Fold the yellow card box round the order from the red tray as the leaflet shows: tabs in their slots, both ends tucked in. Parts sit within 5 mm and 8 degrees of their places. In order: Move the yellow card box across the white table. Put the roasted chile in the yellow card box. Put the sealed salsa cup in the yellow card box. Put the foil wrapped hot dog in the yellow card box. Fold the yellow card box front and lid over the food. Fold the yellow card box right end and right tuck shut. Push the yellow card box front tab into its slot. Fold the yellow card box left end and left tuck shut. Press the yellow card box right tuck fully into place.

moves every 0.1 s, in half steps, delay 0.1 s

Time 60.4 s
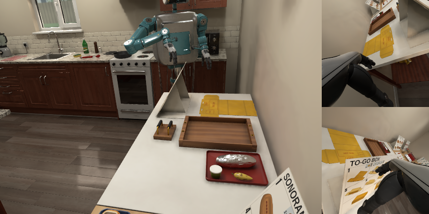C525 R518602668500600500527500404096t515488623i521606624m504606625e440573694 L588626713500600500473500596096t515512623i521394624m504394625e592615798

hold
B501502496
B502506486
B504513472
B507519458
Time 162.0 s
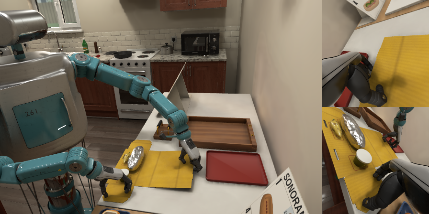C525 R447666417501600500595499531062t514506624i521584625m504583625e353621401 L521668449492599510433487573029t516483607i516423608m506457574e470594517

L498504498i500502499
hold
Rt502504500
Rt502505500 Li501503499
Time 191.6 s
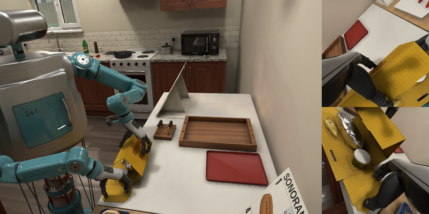C525 R447666417501600500595499531062t512506624i522582625m504583625e353621401 L461646457479598503403479513096t516512623i521405627m504394625e463605530

L470518500496500466500
L476516499497500472500i500505501
L482514498498502480500
L492508497499502490500
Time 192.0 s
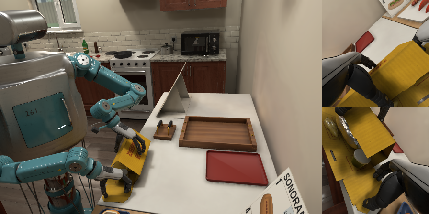C525 R447666417501600500595499531061t512506624i522582626m504583625e353621401 L456648458502600500401502514096t516512623i521403626m504394625e460609527

L498506498
hold
hold
hold
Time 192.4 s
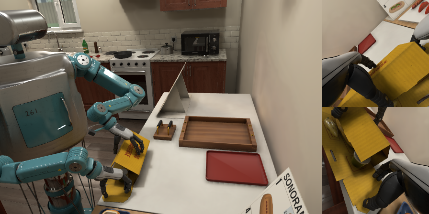C525 R447666417501600500595499531061t512506624i522582626m504583625e353621401 L455649458506600499401506514096t516512623i521404626m504394625e459610527

hold
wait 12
Li501504501
hold
Li500503501
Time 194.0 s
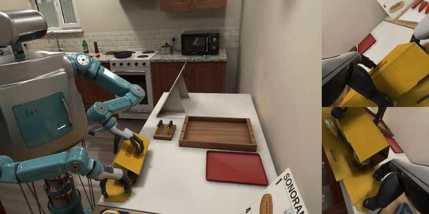C525 R447666417501600500595499531061t512506624i522582626m504583625e353621401 L455649458505600500401505514096t516512623i521404626m504394625e459610527

Li500502500
Li500501500
hold
hold
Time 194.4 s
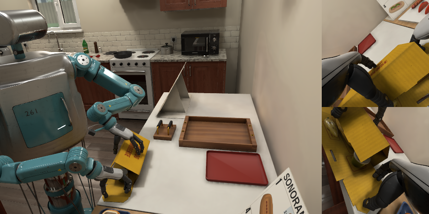C525 R447666417501600500595499531061t512506624i522582626m504583625e353621401 L455649458505600500401505514096t516512623i521403626m504394625e459610527

Li501503501
hold
hold
hold
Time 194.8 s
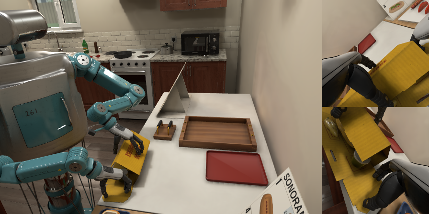C525 R447666417501600500595499531061t512506624i522582626m504583625e353621401 L455649458505600499401505514096t516512623i521402626m504394625e459610527

Li501503500
hold
hold
Li500505502
L502502498500500500500i500506502
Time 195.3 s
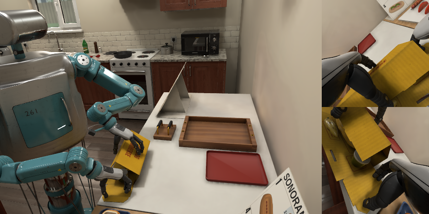C525 R447666417501600500595499531061t512506624i522582626m504583625e353621401 L455649458505600499401505514096t516512623i521401626m504394625e459610527

Li501505501
L500504498500500498500i501503500
L494508499499500490500i501501500
L485512492496502482500e473532495
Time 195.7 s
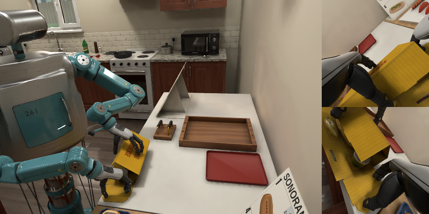C525 R447666417501600500595499531061t512506624i522582626m504583625e353621401 L455649458509600499401509514096t516512623i521402626m504394625e459611527

L483514492495502478500i500503501e423576511
L486516502499500478500e408582521
L487520510499498476500i500504501e430554518
L483524506498498470500e449534510
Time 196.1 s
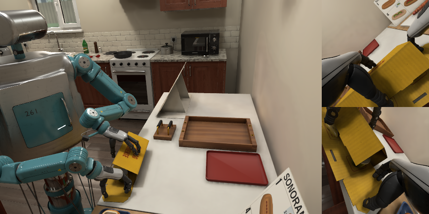C525 R447666417501600500595499531061t512506624i522582626m504583625e353621401 L452651458523597496404523514096t516512623i522400626m504394625e447622529

Rt503505501 L476526505498500470500e453528508
Ri499501500m500501500 L478524503497500476500e459524507
L486518502498500482500e470516506
Rt503506500i499500500 L494510501i498504500
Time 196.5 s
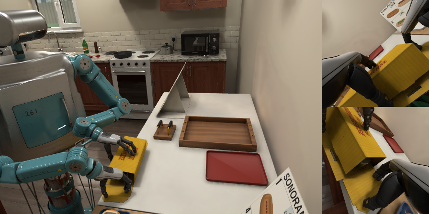C525 R447666417501600500595499531061t512506624i522583625m504583625e353621401 L448655459542590493411543513096t516512623i522400626m504394625e436629531

Rt503508500i499498500m500499500
hold
Rt503507500i499499500
Rm500500501 Li499504501
Rt503506500i499500500 Li499505501
Rt503506501 Li498506502
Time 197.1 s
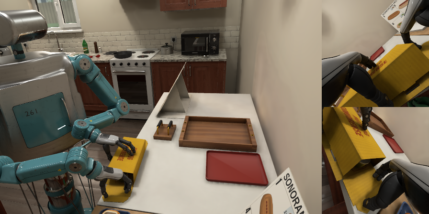C525 R447666417501600500595499531062t512506624i522582625m504583625e353621401 L447656459543590494411544513096t516512623i521401625m504394625e435629531

Rm500501500 Li498507502
Rt503505501
Li499506501
Li499504500
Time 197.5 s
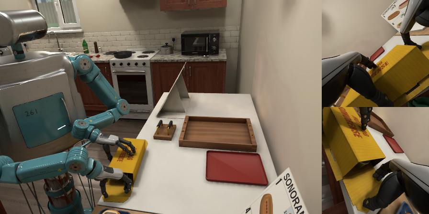C525 R447666417501600500595499531062t512506624i521583625m504583625e353621401 L447656459544590493411544513096t516512623i520404627m504394625e436629531

Ri500501500 Li500503500
hold
Li500504501
hold
Rt503504501 Li499503501
Li499501500
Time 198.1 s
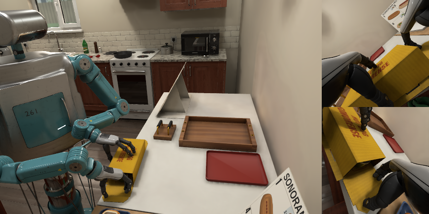C525 R447666417501600500595499531062t512506624i522583625m504583625e353621401 L447656459544590494411544513096t516512623i521405627m504394625e436629531

Li499500500
Li499500499
Rt503505501i499500501
Rt503506500 Li500501500
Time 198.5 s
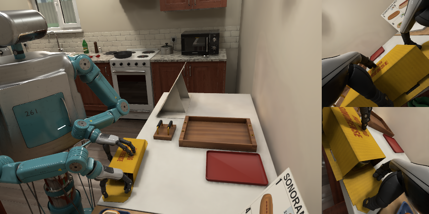C525 R447666417501600500595500531062t512506624i522583625m504583625e353621401 L447656459543590494411544513096t516512623i520403626m504394625e436629531

Ri499499500
Rt503507500m500499500 Li500503501
hold
Rt503506501m500500501 Li499505501
Rt503505501i500500501
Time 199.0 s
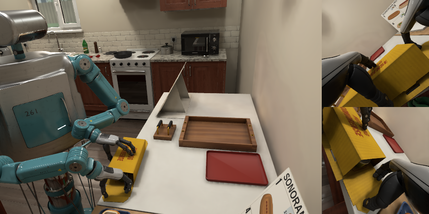C525 R447666417501600500595499531062t512506624i521583625m504584625e353621401 L447656459544590494411544513096t516512623i521402626m504394625e436629531

hold
Li499505501
Rt503504501
Ri499501500
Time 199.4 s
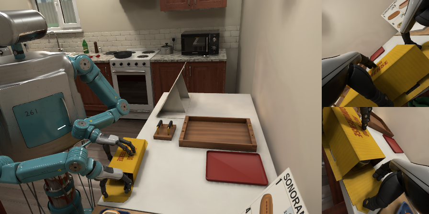C525 R447666417501600500595499531062t512506624i522582626m504583625e353621401 L447656459544590494411544513096t516512623i520404626m504394625e436629531

Li500504501
Rt503505500
Rt503506500i499500500
hold
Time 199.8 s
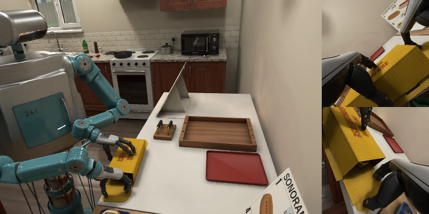C525 R447666417501600500595499531062t512506624i521582625m504583625e353621401 L447656459544590494411544513096t516512623i521404627m504394625e436629531

hold
Rt503505501 Li499503500
Li499502500
Ri500501500 Li499502500
Li500501500
hold
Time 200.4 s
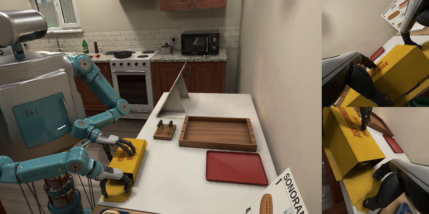C525 R447666417501600500595499531062t512506624i522582625m504583625e353621401 L447656459544590494411544513096t516512623i521404626m504394625e436629531

Rt503504500
Li500503501
hold
Rt503504501 Li499504501
Li499505501
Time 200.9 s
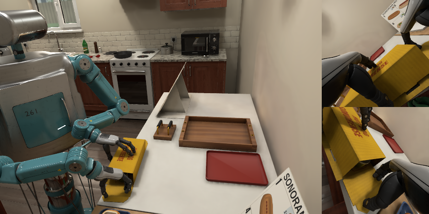C525 R447666417501600500595499531062t512506623i522583625m504583625e353621401 L447656459544590494411544513096t516512623i521403626m504394625e436629531

hold
hold
Li499503500
hold
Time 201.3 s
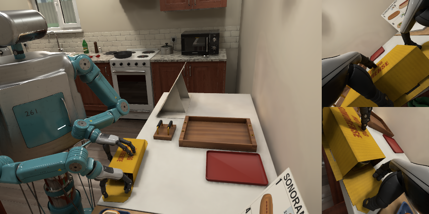C525 R447666417501600500595499531062t512506624i522582625m504583625e353621401 L447656459544590494411544513096t516512623i521405627m504394625e436629531

Li500501500
hold
hold
hold
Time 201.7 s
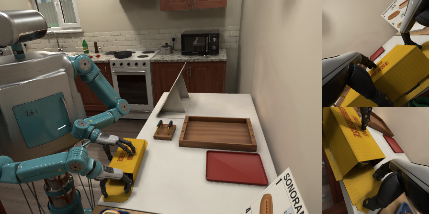C525 R447666417501600500595499531062t512506624i522582625m504583625e353621401 L447656459543590494411544513096t516512623i521404626m504394625e436629531

hold
Li499503501
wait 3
Li500502500
L500506500
Li500501500e485506506
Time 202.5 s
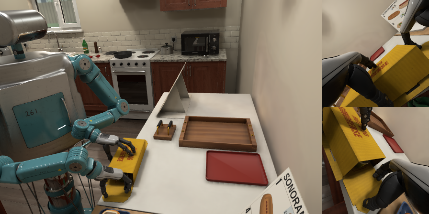C525 R447666417501600500595499531062t512506624i522582625m504583625e353621401 L447656459544590494411544513096t516512623i521403626m504394625e435629531

L500508498i499503501
L500510498e481508506
Li499503500
hold
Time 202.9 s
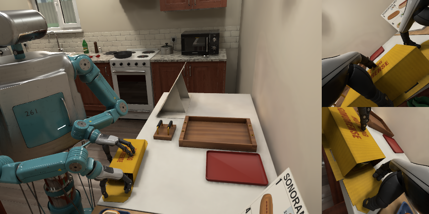C525 R447666417501600500595499531062t512506624i522582625m504583625e353621401 L447657459544590493411544513096t516512623i520402626m504394625e432630532

L504504500
Li500503501
Li500504501
hold
Li500505501
hold
R491526495e489500507 L502494498i500505501e455504515
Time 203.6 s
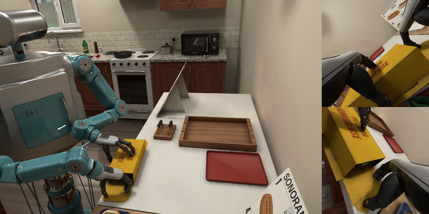C525 R447666417501600500595499531062t512506624i522582625m504583625e353621401 L447657459544590493411544513096t516512623i521402626m504394625e432630532

R491508495e488482514 L502476498e409500527
R491486495e490466515 L502460500i500504501e386486526
R494466499t502503500e493458513 L500452502i500493499e385474518
R500456502t501500500i500501500e497456510 L500454502i501489498e388468509
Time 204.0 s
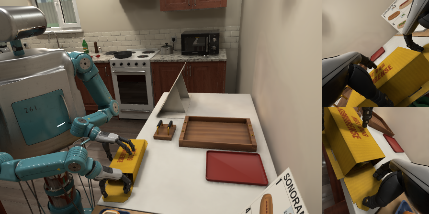C525 R445665416500600500595500531060t515509624i521584625m504584626e352617403 L447652459543590494411543513096t516512623i521407627m504394625e417630536

R500502500m500501500e500494502 L500502500500500500500i501490497e502492502
Rt500499500e500520496 Le552514498
hold
Li500496499
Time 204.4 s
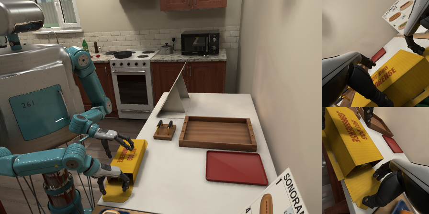C525 R445663416500600500595500530060t515509624i521584625m504585626e352615403 L447650459542590494411543513096t516512623i521398626m504394625e412628537

hold
hold
hold
hold
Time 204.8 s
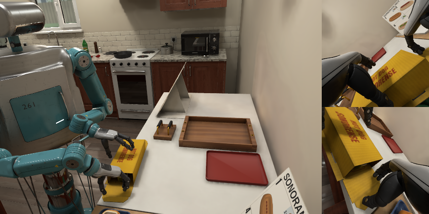C525 R445663416500600500595500530060t515509624i521584625m504585626e352615403 L447649459542590494411543513096t516512623i521395625m504394625e412628537

hold
hold
R500486500
R499474494
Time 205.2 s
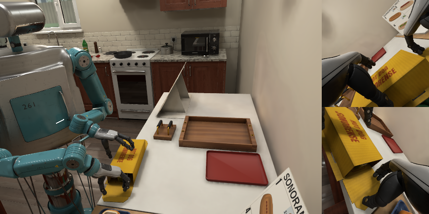C525 R445663416500600500595500530060t515509624i521584625m504585626e352615403 L447649459542590494411543513096t516512623i521395625m504394625e412628537

R495474476498508504500
R491484461499514506500
R491492457497514506500
R494498464499510506500
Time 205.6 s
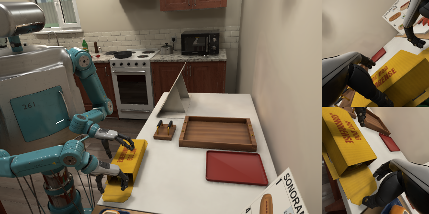C525 R444658411497600499597503524060t515509624i521584625m504585626e351613400 L447649459542590494411543513096t516512623i521395625m504394625e412628537

R498500482
R499502494500502502500
hold
R500500500
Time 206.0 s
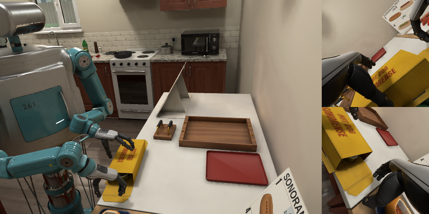C525 R443658407495600499598505521060t515509624i521584625m504585626e351613399 L447649459542590494411543513096t516512623i521395625m504394625e412628537

hold
Rt500499500i499502500m500498499
Rt500493501i498508501m500484493
Rt500486500i496515500m500469478
Rt500482499i495514499m501466461
Rt500486498i496512498m502477462
